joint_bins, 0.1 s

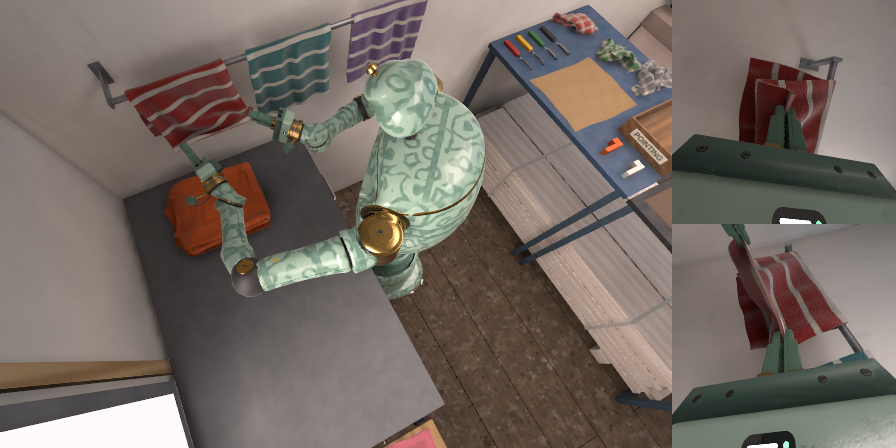R joints 39 22 -58 123 -30 -76 0, 522 -64 1163, 96 9 27, -27 -3 96, 3. L joints 92 37 -110 91 -47 -52 72, 667 100 1160, 82 -51 28, -23 15 96, 3. Torso joints 361. Base. Camera 86 520 1996, 10 -36 -93, -96 -29 1

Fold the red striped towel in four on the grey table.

133 123 135 135 151 116 114 2 140 130 125 135 146 136 115 1 128 128 128 128
